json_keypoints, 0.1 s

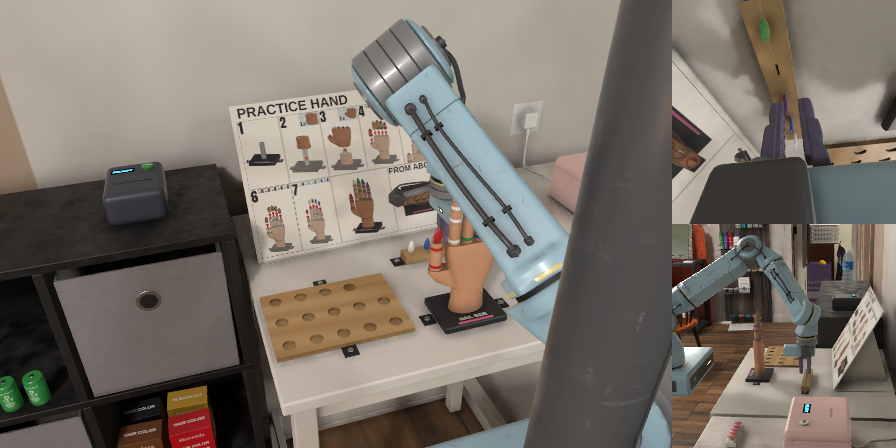R 591 -73 45, 1 0 -100, -100 0 -1, 14. Base. Camera -216 359 608, 83 -23 -51, -28 -96 -3
{"arm": {"points": [590.0, -73.7, 165.1, 607.8, -73.4, 45.3, 573.8, -73.5, 45.0]}, "base": [0.0, 0.0, 0.000]}

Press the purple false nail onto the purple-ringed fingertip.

{"arm": {"points": [590.1, -73.7, 163.4, 600.9, -73.5, 43.4, 580.9, -73.6, 43.3]}, "base": [0.0, -0.1, 0.000]}
